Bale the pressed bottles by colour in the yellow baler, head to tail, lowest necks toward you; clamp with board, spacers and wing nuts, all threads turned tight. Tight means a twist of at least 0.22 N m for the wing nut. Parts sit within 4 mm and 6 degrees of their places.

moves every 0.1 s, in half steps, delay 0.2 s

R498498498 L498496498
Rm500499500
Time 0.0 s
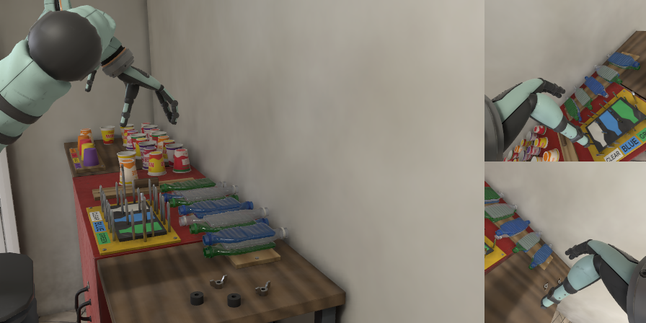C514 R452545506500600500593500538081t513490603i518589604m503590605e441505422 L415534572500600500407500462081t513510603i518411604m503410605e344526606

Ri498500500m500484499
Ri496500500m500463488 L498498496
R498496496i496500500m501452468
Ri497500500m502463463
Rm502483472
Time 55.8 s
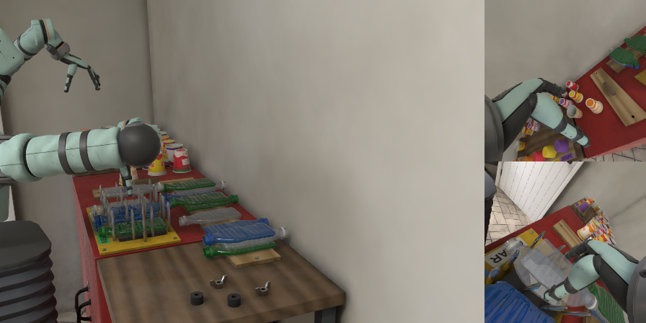C514 R416614599500600500463500593048t512498605i512581606m505538552e445560508 L371543658500600500416500446081t513510603i518411604m503410605e293533679

hold
hold
R500498498
hold
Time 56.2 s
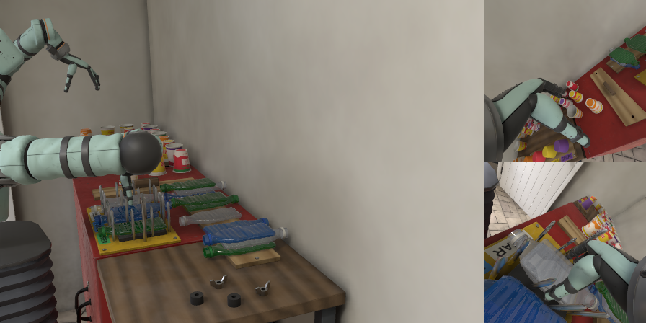C514 R416617598500600500463500593048t512498605i512581606m505538552e445562508 L371543658500600500416500446081t513510603i518411604m503410605e293533679

Rt500504501i500496501
Rt500501500i500499500
R498498498t500499500i500501500
R500500498t500499500
Rt500499500i500503499
Rt500499500i500503499
Rt500499499
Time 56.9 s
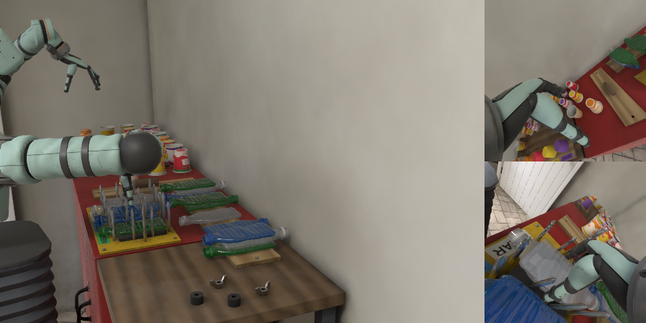C514 R416617598500600500463500593052t512496605i512582606m505538552e445562508 L371543658500600500416500446081t513510603i518411604m503410605e293533679

Rt500499500i500503499
R498498498
Ri500504499
hold
hold
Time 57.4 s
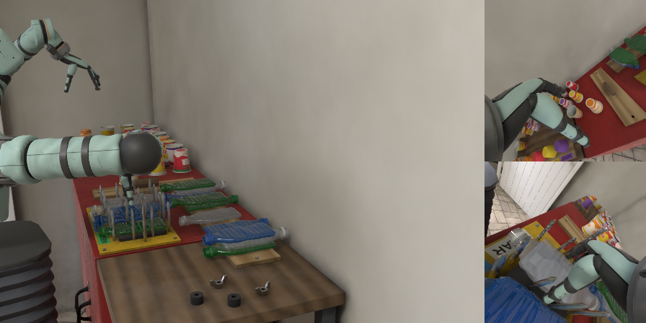C514 R416617598500600500463500593054t512494604i512583606m505538552e445562508 L371543658500600500416500446081t513510603i518411604m503410605e293533679

Ri500501500
Ri500499500
Rt500499500m500500501
Rm500499502
Rt500498499i500502499m500499504
Ri500502500m500499504
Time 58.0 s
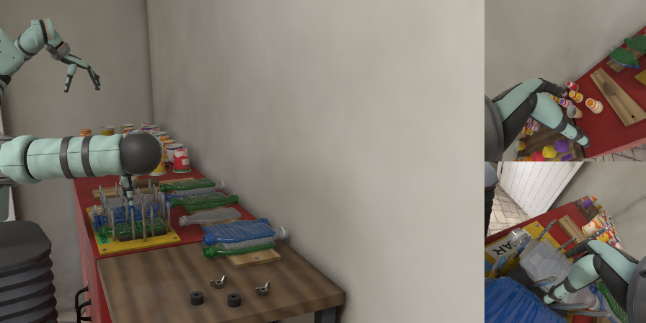C514 R416617598500600500463500593055t512494604i512584605m505538553e445562508 L371543658500600500416500446081t513510603i518411604m503410605e293533679

hold
hold
Rt500498500
hold
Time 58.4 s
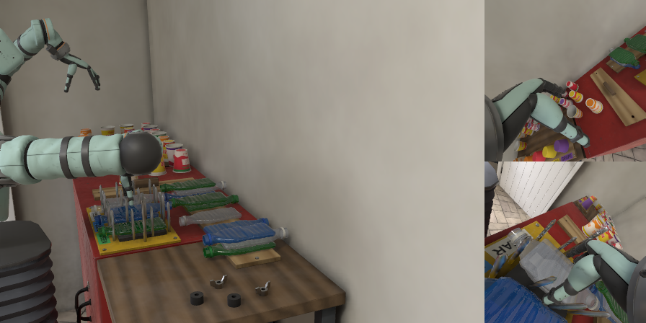C514 R416617599500600500463500593056t512493604i512586605m505537557e445562508 L371543658500600500416500446081t513510603i518411604m503410605e293533679

Rt501498500
Rt501498499
hold
hold
Rt500497499
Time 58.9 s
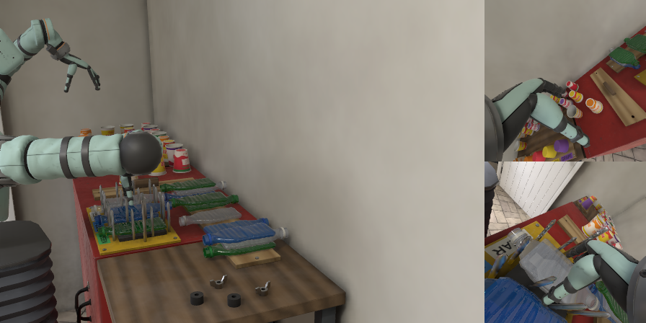C514 R416617599500600500463500593056t513493604i512586605m505537557e445562508 L371543658500600500416500446081t513510603i518411604m503410605e293533679

hold
hold
Rt500497499
hold
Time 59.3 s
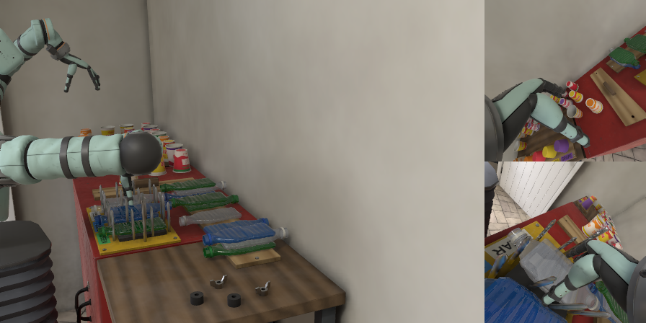C514 R416617599500600500463500593057t513492604i512586605m505537557e445562508 L371543658500600500416500446081t513510603i518411604m503410605e293533679

Rt501496499
hold
hold
Rt500497499
hold
